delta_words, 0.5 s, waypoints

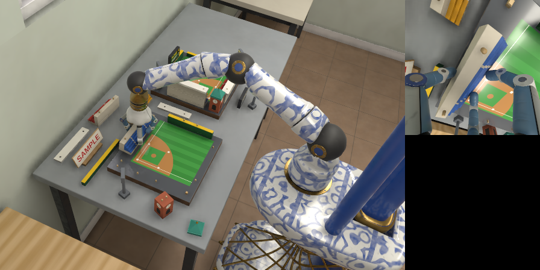R -112 1055 919, 0 100 0, 92 0 -39, 56, tips 0 -41 142, 28 20 140, -28 20 140. Base. Camera 1934, 9 74 66, 99 -12 0

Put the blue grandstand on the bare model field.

R down 2 tipnear 2 tipright 6 close 15t500508498i498495499m502495499
